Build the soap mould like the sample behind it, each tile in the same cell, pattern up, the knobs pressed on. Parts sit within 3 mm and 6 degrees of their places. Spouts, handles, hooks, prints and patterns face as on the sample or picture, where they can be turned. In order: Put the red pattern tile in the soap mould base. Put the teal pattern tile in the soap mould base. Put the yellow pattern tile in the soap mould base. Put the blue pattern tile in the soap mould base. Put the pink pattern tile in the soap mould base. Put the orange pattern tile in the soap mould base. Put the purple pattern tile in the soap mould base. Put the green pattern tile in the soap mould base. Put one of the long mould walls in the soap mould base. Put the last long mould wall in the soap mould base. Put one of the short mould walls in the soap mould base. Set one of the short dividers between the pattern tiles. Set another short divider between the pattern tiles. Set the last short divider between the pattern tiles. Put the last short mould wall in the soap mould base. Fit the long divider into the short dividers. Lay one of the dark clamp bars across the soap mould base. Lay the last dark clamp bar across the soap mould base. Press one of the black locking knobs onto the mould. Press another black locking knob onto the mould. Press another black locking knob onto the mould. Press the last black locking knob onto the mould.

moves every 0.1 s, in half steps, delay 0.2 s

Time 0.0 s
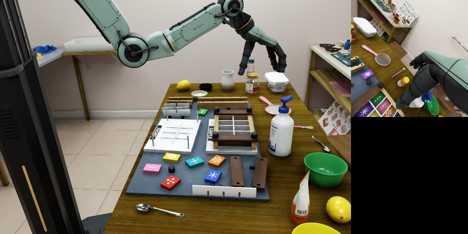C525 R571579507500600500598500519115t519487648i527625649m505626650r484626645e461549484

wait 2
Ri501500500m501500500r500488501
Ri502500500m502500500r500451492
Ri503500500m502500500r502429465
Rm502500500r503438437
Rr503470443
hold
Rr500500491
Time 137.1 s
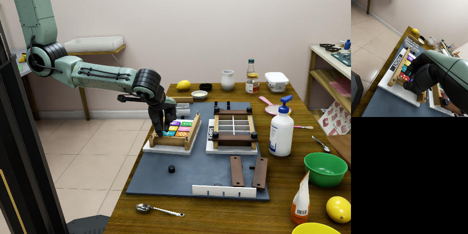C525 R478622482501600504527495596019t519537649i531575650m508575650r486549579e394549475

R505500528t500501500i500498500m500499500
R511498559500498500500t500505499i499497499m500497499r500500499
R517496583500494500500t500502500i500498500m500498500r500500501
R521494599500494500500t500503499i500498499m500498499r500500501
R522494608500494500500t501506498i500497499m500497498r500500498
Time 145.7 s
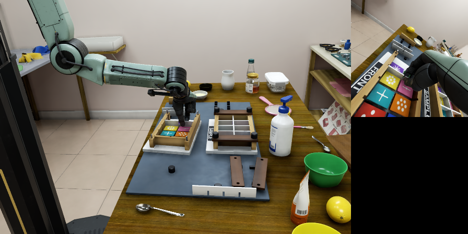C525 R498630512501600506526494596000t519546648i531565650m508565650r487551567e413548474

Rt500499500i500501500m500501500
hold
Rt500499500i500501500m500501500
Ri500501500m500501500
Rt500497500i500503500m500503500
R500498500t500494500i500506500m500506500r500499503
R500486500t500495500r500497507
R500474500t500497500r500497509
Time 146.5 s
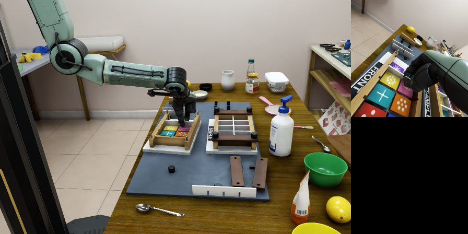C525 R498630512501600506526494596008t519542648i531569650m508569650r487551568e412548474

R500472500r500498508
R500476500r500500505
R500486500r500500503
hold
Rr500500501
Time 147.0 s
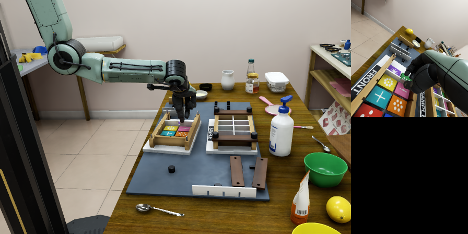C525 R498624512501600506526494596014t519539648i531572650m508573650r487548579e411549474

hold
R499498502t500501500i500498500m500498500
R500482508500498500500i500499500m500499500
R498468522500496500500t501504499i499497499m500497499r500500499
R493478556498492499500t500501500i500499500m500498500r500500501
R491498587496488501500m500499500
R491508601496486501500t500503499i500498499m500498499r500500499
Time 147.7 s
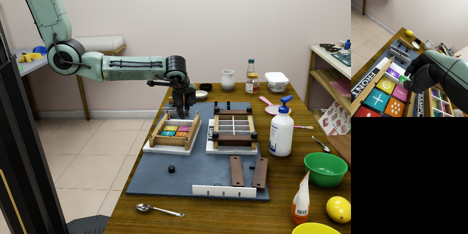C525 R498619515501600505524494597010t520541648i530570650m508571650r487548579e411549475

R490508603498486499500t500500501i500499500m501500500r500501500
R490506603498486499500t500501500m500499500r500500499
R489506601498486501500t500504499i500498500m500498499r500500499
R491508593500486500500t500501500i500501500m500501500r500500501
R492510581500488500500i500501500r500500501
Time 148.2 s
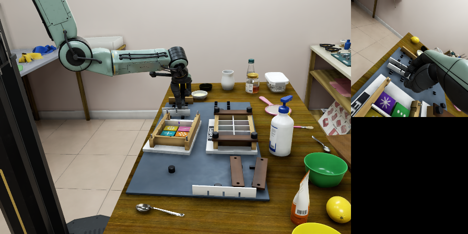C525 R495621543500600501511499599008t519542648i531569650m508569650r487549579e419547482

R496518553500492500500t500498501m500502501
R498524522
R499518504
hold
hold
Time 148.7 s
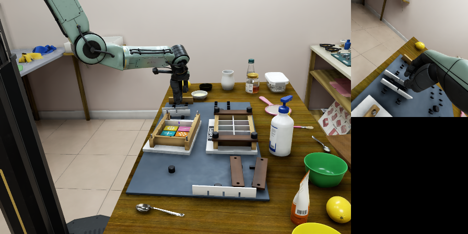C525 R493626558500600500503500600008t519543649i531570650m508570650r487549580e424545488

hold
R502516501
R502532501
R500534500
R500530500
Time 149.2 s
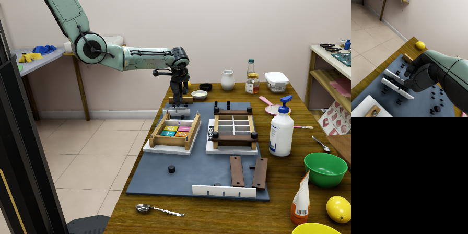C525 R493628557500600500503500600008t519543649i531570650m508570650r487549580e426545489

R501518498
hold
hold
hold
R500502500t500502500i500499500m500498500
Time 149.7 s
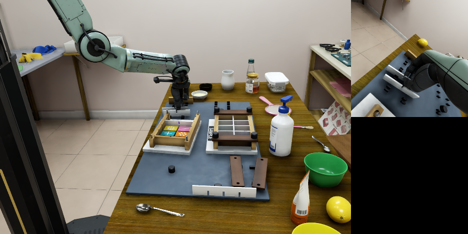C525 R494633557500600500504500600008t520543649i531570650m508570650r487549580e427544489

Rt500505500i500496500m500495500
Rm500495500
Rt500505500i500495500m500495500
Rt500499500m500499500
Rt500505498i499498499m500498498r500500499
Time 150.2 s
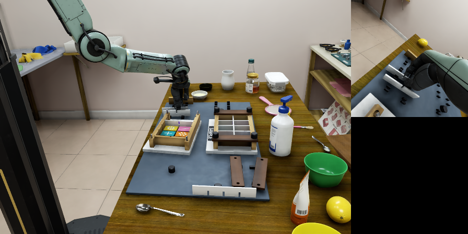C525 R494634557500600500504500600002t520546649i531567650m508566650r487549580e427544489

R500502500t501510496i499497498m499496497r500500496
R500498500t501515495i499496498m499495497
R500476500t501513496i499495498r500500496
R498454499r500500497
R499440496t501511497i499494498m500494498r500500497
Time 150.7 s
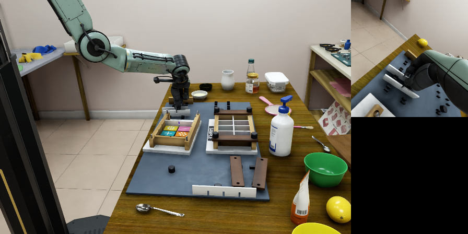C525 R494632557500600500504500600000t519548648i531566650m508566649r487549576e426544489

R499438489500502500500t501511496r500500497
R502444463500504500500r500501497
R502458434498506499500
R503472414498510499500r500501497
R502484401500510500500
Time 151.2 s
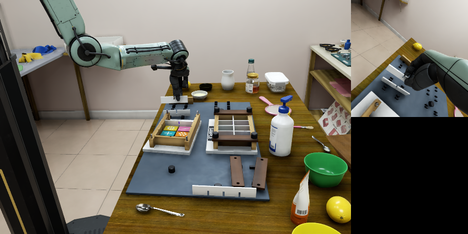C525 R494617550501600500506500600000t519547648i531566650m508566650r487549571e419547483

R501488399501510498500r500501497
R503490399499510498500
R503490397496512499500
R503490397496512499500r500501499
R503490399498510499500
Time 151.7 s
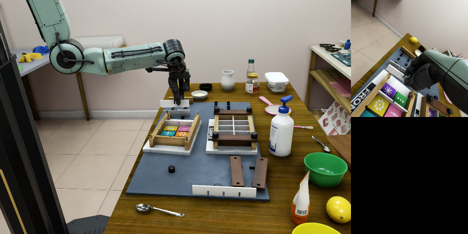C525 R495612522503600500517499599000t519547648i531566650m508566650r487551568e408549476

R501496405498510499500
R502516432
R500538461498504499500
R502544484
R501536496
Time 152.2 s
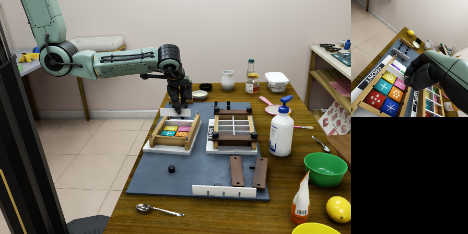C525 R495615502504600500524499597000t519547648i531566650m508566650r487551567e405549474

R500520500
hold
hold
hold
R501500498505498497500
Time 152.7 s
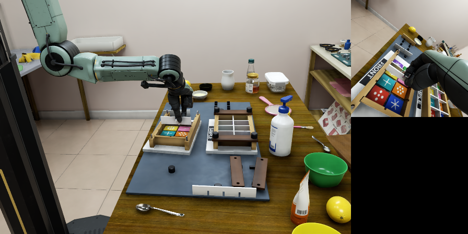C525 R495620501504600499524500597000t519547648i531566650m508566650r487551567e405549474

R501502498510498494500
R501504498509498496500
R498506499
R500506500500500500500
R500508500
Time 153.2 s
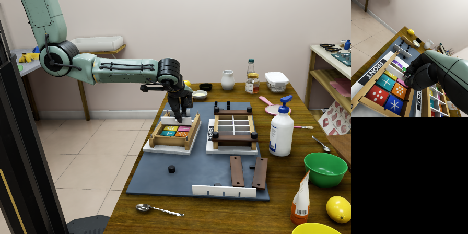C525 R495620501507600505523494597000t519547648i531566650m508566650r487551567e405549473

R500506500
R498506499
R498504499
R496504501
R498504501
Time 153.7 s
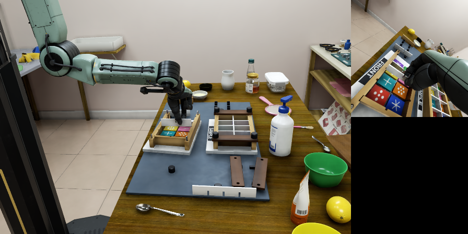C525 R495622501507600505523494597000t519547648i531566650m508566650r487551567e405549473

R502504501501500502500
R504504499500500506500
R504506499500500506500
R502504499501500504500
hold
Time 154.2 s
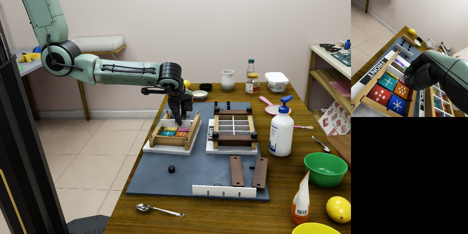C525 R495623501504600505523494597000t519547648i531566650m508566650r487551567e408549473

hold
hold
R500512500
R500526500
R502528501
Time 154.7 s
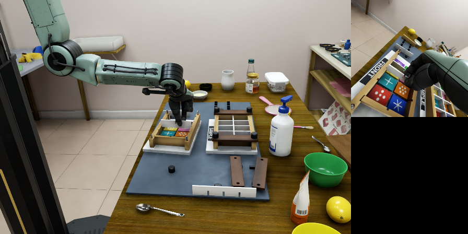C525 R495625501502600505523494597000t519547648i531566650m508566650r487551567e408549473

R502522501
R500512500
hold
hold
R500500500t501508498i499496499m500496498
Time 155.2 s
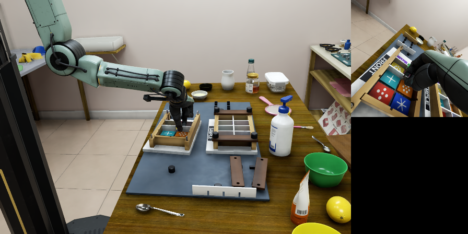C525 R495630501503600505523494597000t519547648i531566650m508566650r487551567e410549473

R500502500t500503499i500499499m500498499
Rt500499500i500501500m500501500
hold
Rt500499500i500501500m500501500
Ri500501500m500501500
Rt500497500i500503500m500503500
R500496500t500494500i500505500m500506500r500499503
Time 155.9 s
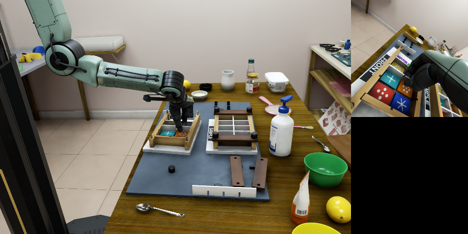C525 R495630501503600505523494597003t519545649i531568650m508567650r487551567e410549473

R500478500t500495500r500499506
R501458504r500499506
R500452523500498500500r500499507
R499458548500496500500r500499506
R500480575498492501500r500498505
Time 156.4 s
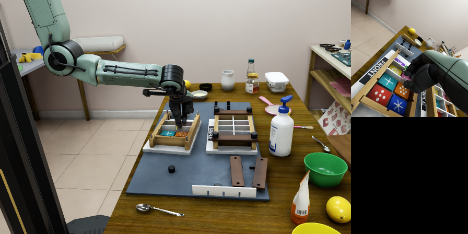C525 R495622503503600505523494597014t519540648i531572650m509573650r487550574e408549473

R501498594498490501500r500499503
R502506600498490501500
R502508600498490501500r500500501
R500506599498490501500
R500506598498490501500
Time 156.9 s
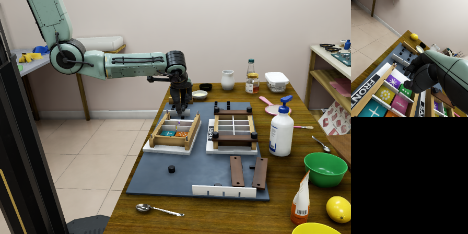C525 R495621527501600502514498599014t519540648i531572650m509573650r487548579e413548477

R500508591500490500500
R501510579500492500500
R501518550
R500524521502498501500
R499518502
